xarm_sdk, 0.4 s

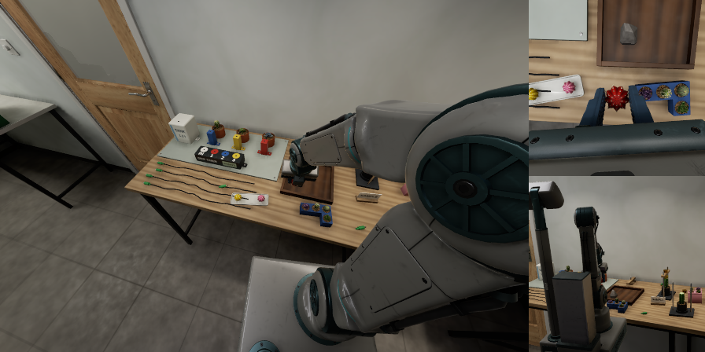R 416 93 173, 32 0 -95, -3 -100 -1, 30. Base. Camera 0 159 682, 64 8 -77, 12 -99 0
arm.set_servo_cartesian([415.9, 93.2, 172.7, -179.3, -18.9, -1.8])
arm.set_gripper_position(236)
base.move(0.0, 0.0, 0.0)

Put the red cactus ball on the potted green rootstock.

arm.set_servo_cartesian([413.8, -11.4, 189.9, -179.5, -18.5, -13.5])
arm.set_gripper_position(221)
base.move(-0.2, 0.0, 0.0)
